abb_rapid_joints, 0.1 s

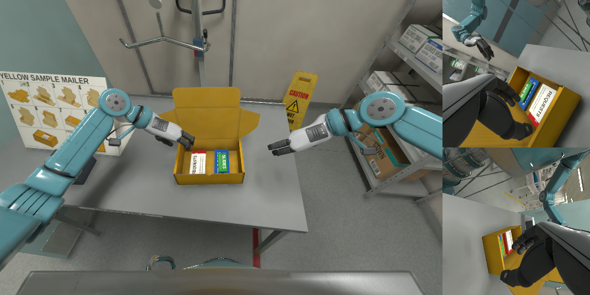R joints 54 62 -56 114 103 -56 -86, 429 -183 1051, 47 22 -86, -39 92 2, 46, tips 15 16 124, 22 77 126, 4 77 125. L joints 41 31 -32 93 79 -81 -73, 481 142 996, 26 -12 -96, 20 98 -7, 48, tips 15 -15 125, 21 -78 126, 4 -78 126. Torso joints 403. Base. Head 0 52. Camera 114 0 1452, 61 0 -79, 0 -100 0
T_ROB_R: MoveAbsJ [53.6,62.2,-56.3,113.7,102.9,-55.8,-86.5], vmax, fine, tool0;
T_ROB_R: g_MoveTo 45.8;
T_ROB_R: Set_thumb [14.9,16.3,124.3];
T_ROB_R: Set_index [21.5,77.0,125.6];
T_ROB_R: Set_middle [3.8,77.2,125.5];
T_ROB_L: MoveAbsJ [40.8,31.1,-31.7,93.1,78.7,-80.9,-72.8], vmax, fine, tool0;
T_ROB_L: g_MoveTo 48.0;
T_ROB_L: Set_thumb [15.0,-15.0,124.5];
T_ROB_L: Set_index [21.0,-77.9,125.5];
T_ROB_L: Set_middle [3.8,-78.1,125.6];
Set_torso [402.6];
Set_base [0.0,0.0,0.0];
Set_head [-0.1,52.1];

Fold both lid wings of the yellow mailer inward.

T_ROB_R: MoveAbsJ [52.5,55.7,-53.5,102.3,108.2,-57.5,-106.5], vmax, fine, tool0;
T_ROB_R: Set_thumb [15.0,16.5,124.3];
T_ROB_R: Set_index [21.5,76.6,125.6];
T_ROB_R: Set_middle [3.8,76.4,125.4];
T_ROB_L: MoveAbsJ [38.4,36.0,-26.3,93.0,86.0,-80.0,-91.0], vmax, fine, tool0;
T_ROB_L: g_MoveTo 43.3;
T_ROB_L: Set_thumb [15.0,-16.8,124.5];
T_ROB_L: Set_index [21.0,-76.0,125.5];
T_ROB_L: Set_middle [3.7,-77.0,125.6];
Set_base [0.1,0.0,0.0];
